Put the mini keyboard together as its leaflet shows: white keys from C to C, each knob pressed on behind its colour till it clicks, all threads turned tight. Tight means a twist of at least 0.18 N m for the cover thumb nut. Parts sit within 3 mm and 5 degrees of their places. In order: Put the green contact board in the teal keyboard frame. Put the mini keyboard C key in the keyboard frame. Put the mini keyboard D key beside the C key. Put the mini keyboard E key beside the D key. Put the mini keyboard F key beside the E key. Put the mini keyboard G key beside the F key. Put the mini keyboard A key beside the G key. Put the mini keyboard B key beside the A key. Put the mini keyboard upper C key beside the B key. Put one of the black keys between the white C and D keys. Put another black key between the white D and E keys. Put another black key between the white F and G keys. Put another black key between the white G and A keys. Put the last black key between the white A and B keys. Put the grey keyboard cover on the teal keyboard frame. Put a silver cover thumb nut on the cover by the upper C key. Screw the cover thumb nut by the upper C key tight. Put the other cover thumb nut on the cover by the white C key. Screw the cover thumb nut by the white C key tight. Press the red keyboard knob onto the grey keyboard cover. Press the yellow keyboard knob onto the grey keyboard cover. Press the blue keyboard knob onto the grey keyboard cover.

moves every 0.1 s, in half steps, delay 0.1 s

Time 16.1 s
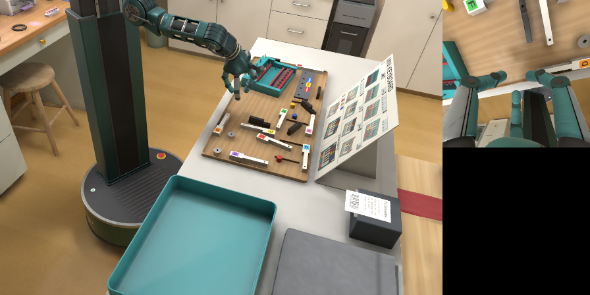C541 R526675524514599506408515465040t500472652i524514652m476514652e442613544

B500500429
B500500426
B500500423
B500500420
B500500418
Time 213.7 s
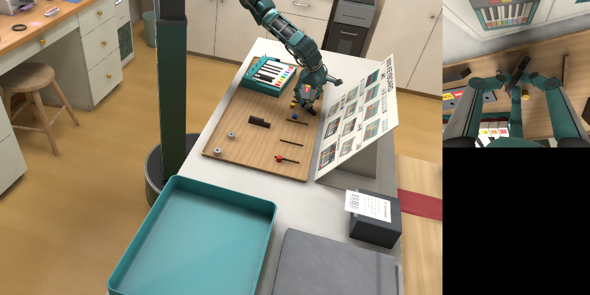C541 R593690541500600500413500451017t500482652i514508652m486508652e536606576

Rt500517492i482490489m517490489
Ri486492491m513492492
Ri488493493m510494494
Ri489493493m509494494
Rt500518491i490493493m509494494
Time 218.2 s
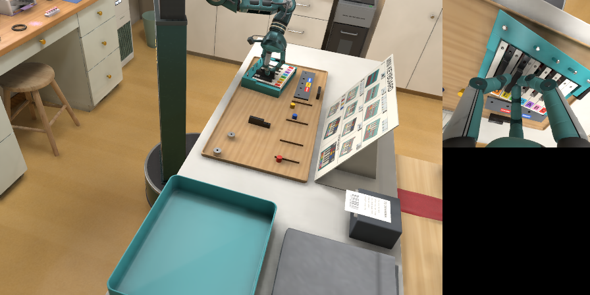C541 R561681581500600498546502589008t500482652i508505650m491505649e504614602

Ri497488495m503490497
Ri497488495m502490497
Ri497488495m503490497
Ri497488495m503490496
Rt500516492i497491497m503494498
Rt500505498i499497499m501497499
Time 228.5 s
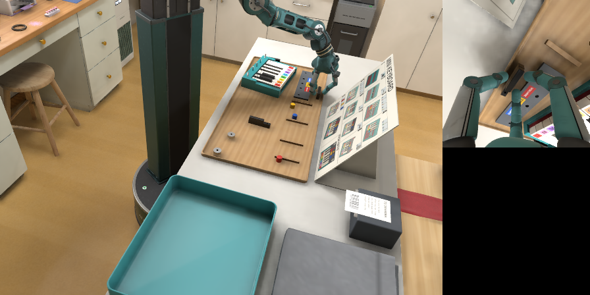C541 R609690566500600500404500529031t500476653i521512653m479512652e534604560

Rt500505498i494496497m505497498
Rt500502500i498499500m501499500
Rm503498500
Rt500506498i494497498m506496498
Rt500512494i485492492m514492492
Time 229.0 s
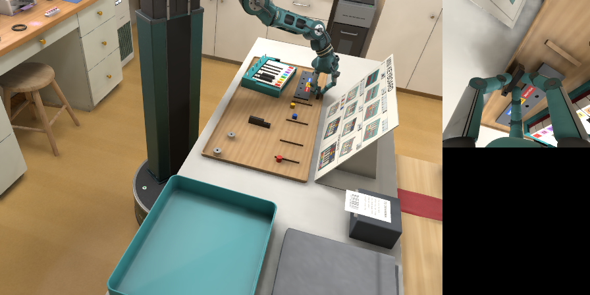C541 R609690566500600500404500529017t500482652i515509652m486508652e534604560

Rt500517491i480488487m518489488
Ri485491491m516491490
Ri487492492
Rt500517492i487493492
hold
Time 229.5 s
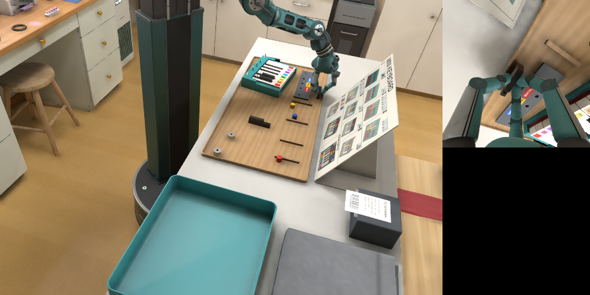C541 R609690566500600500404500529008t500482652i508505649m492505649e534604560

hold
R500474500
R499446498500502500500
R493424501500516500500
R488418504500534500500
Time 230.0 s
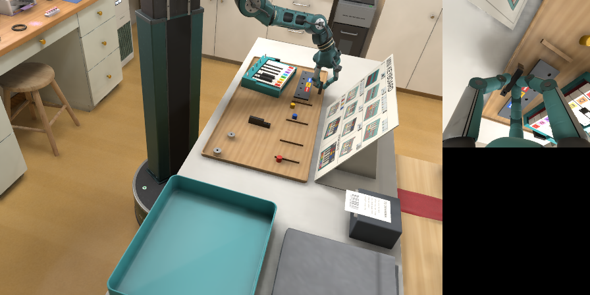C541 R609682566501600501405500531007t500481653i507504649m493504648e531606560

R480446511500558500500
R473482514501578502500
R474496516500588503500
R473500514498590501500
R473500514498590501500
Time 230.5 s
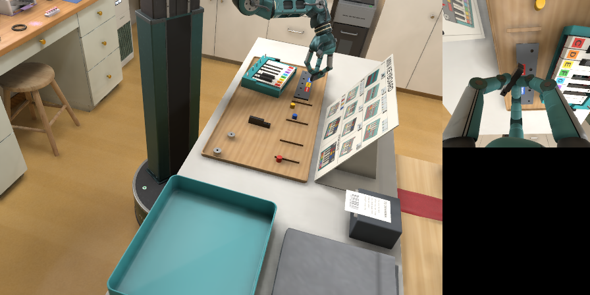C541 R602673569501600500451500587007t500481653i507504649m493504648e530605565

R472500513498590501500
R473500514498590501500
R476500514500590503500
R487500516500588503500
R497500518501588502500
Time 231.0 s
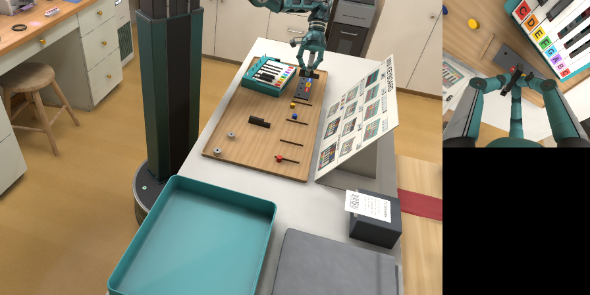C541 R596673573501600499525501597007t500481653i507504649m493504648e538600569

R505498519504588499500
R510498522505588496500
R510498522505588496500
R506498521506588495500
R499498521506588498500
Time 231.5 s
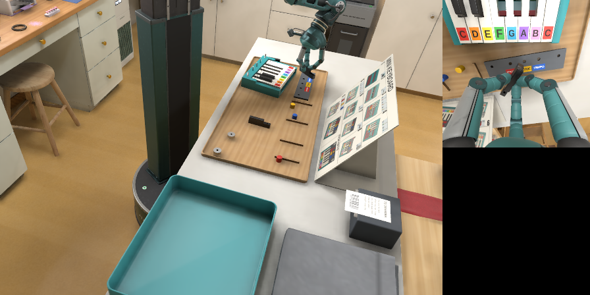C541 R597673579504600501589496546007t500481653i507504649m493504648e551590570

R492498522505588503500
R484498518505588509500
R473502514503588510500
R456504510502586509500
R440502502502582506500
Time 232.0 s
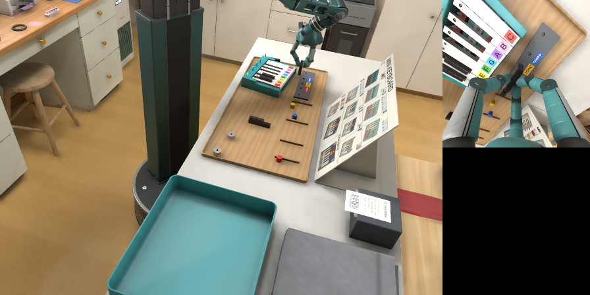C541 R593673584500600501594501465007t500481653i507504649m493504648e550592565

R428500497503582503500
R421500497503586500500
R425502499503590500500
R437502502503590500500
R451502506503588500500
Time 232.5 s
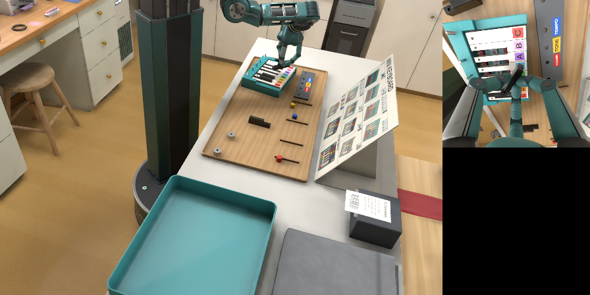C541 R574673584499600504538504408007t500481653i507504649m493504648e519610557

R462500510501588502500
R470502511500582500500
R475506510502574499500
R481516508502554499500
R488526504502532499500
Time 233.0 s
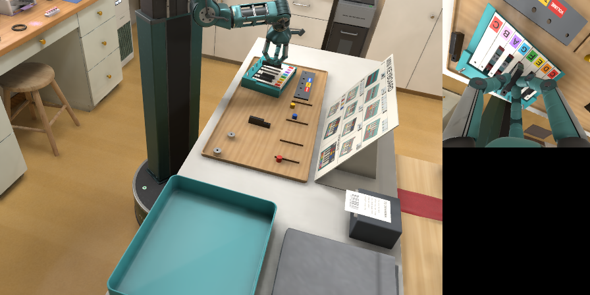C541 R565674587502600505464505407007t500481653i507504649m493504648e494614553

R496522501500514500500
R500508500500504500500
R501500502
hold
hold
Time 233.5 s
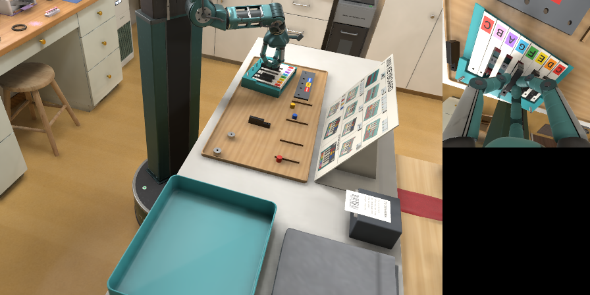C541 R564677587502600505455505411007t500481653i507504649m493504648e491614552

R499506498
R499514498501500502500
R500518500
R501516502
R500518500
